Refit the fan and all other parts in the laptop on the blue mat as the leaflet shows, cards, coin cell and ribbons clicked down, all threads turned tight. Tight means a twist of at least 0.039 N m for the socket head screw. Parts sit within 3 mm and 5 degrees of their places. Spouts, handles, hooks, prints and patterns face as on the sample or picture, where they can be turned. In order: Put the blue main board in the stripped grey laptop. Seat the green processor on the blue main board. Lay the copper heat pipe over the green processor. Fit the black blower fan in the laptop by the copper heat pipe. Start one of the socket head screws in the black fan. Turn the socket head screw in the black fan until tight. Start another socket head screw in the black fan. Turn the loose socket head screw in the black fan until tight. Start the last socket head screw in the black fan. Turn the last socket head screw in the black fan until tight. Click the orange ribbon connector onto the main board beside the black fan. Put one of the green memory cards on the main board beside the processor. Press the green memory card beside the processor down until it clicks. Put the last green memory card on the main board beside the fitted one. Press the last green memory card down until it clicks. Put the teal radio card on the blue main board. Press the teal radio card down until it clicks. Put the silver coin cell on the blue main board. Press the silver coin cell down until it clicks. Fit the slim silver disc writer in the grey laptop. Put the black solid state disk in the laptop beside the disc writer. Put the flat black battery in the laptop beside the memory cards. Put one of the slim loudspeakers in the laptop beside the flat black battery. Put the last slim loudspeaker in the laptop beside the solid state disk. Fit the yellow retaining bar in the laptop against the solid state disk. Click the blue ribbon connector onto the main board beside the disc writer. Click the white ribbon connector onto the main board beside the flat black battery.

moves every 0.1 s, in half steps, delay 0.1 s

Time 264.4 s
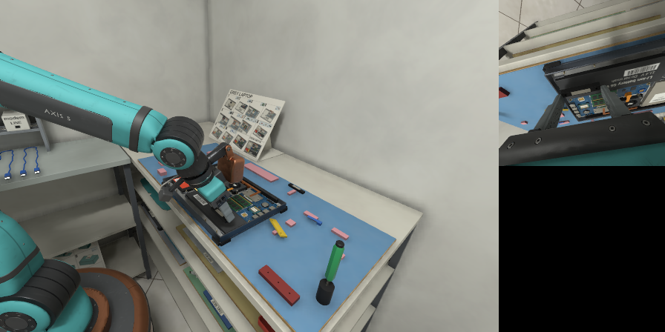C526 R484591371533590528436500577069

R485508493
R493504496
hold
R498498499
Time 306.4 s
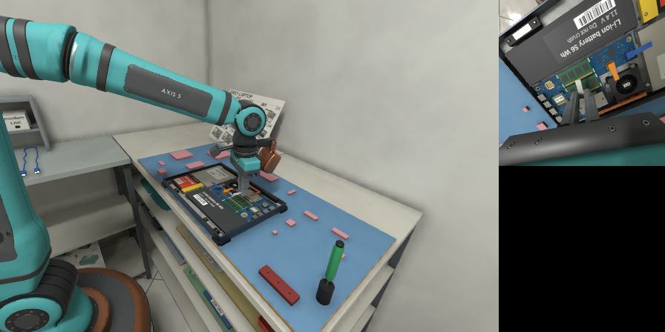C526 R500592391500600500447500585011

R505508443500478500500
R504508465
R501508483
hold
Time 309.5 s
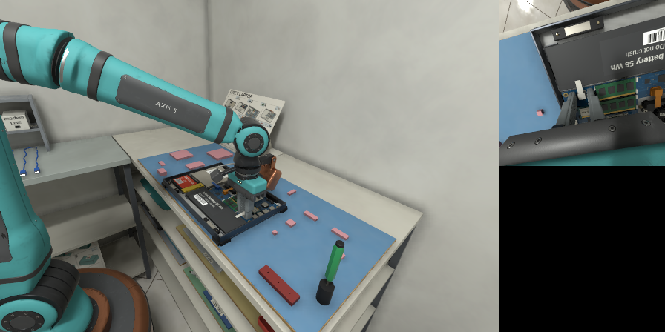C526 R501600380500600499436500577016

R496466499
R497444500
R497426500500500500540
R500398500500500500540
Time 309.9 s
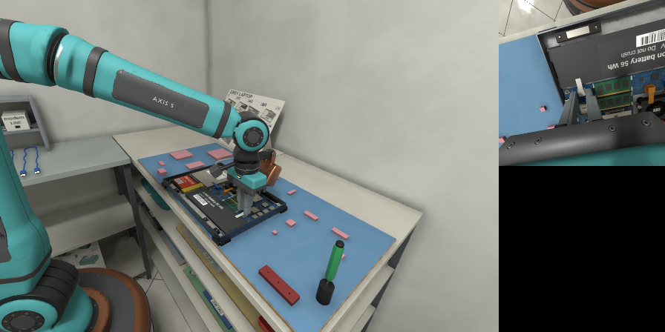C526 R501593380500600500436500577016

R499374502500500500540
R498356506500500500540
R493354518500500500540
R486378554500500500532
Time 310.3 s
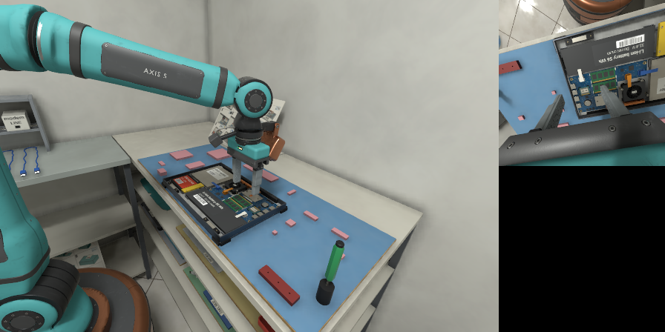C526 R501573380500600500436500577078

R477412593
R472452627
R468480638
R472498627
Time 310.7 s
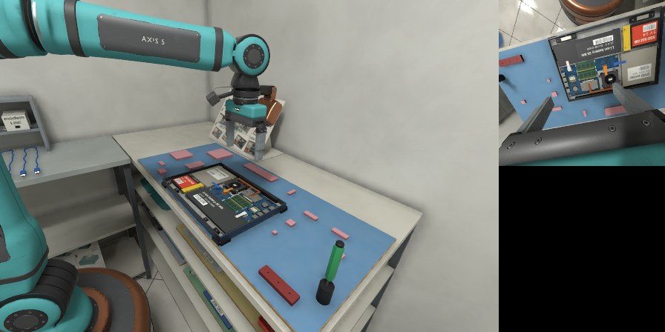C526 R497555395500600499436501577110

R475504604
R482508571
R487508544
R493508520
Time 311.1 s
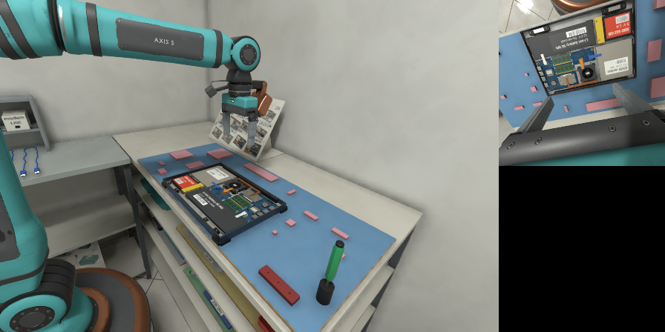C526 R493556416500600499436501577110

R498506509
hold
hold
hold
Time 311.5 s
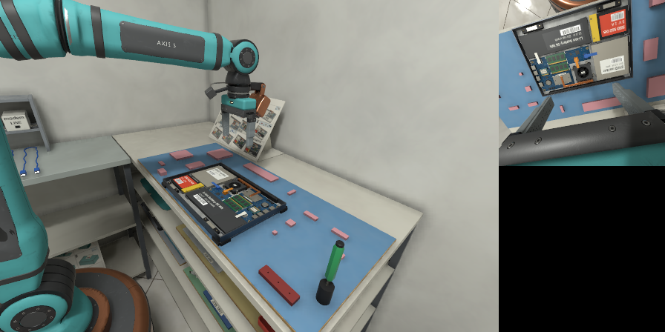C526 R492557418500600499436500577110

R497498500
hold
hold
hold
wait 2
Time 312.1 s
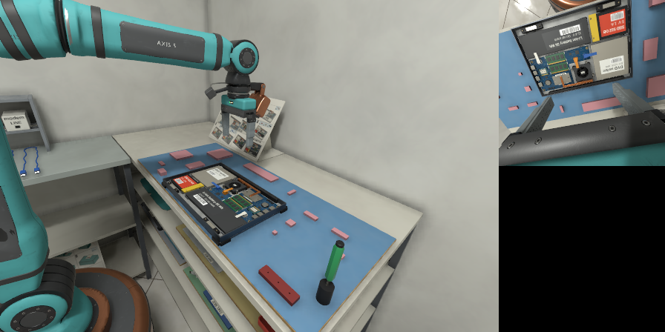C526 R492557418500600500436500577110

hold
hold
hold
hold
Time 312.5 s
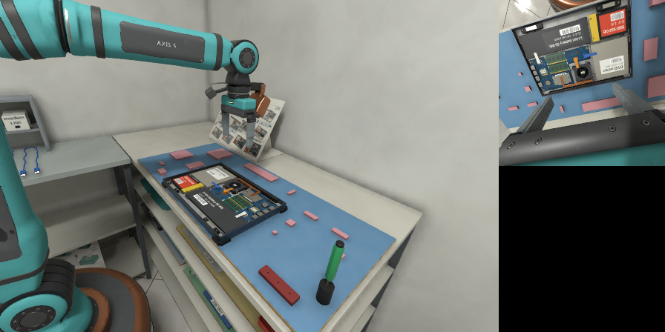C526 R492557418500600500436500577110

done
